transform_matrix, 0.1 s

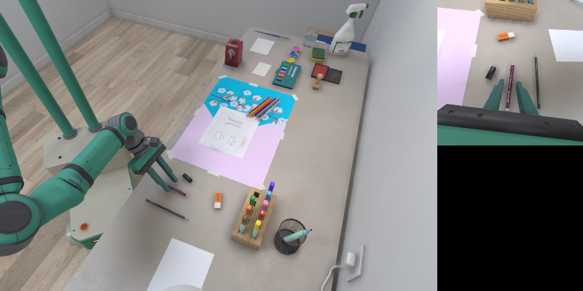R 303 377 27, 41 34 -85, 63 -77 0, 34. Camera 821 356 891, -57 23 -79, 36 93 1
matrix: 0.655 0.632 0.415 0.303 0.535 -0.775 0.336 0.377 0.534 0.002 -0.846 0.027; gripper: 0.034

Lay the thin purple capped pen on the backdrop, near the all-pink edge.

matrix: 0.655 0.633 0.413 0.303 0.535 -0.774 0.338 0.377 0.533 0.000 -0.846 0.018
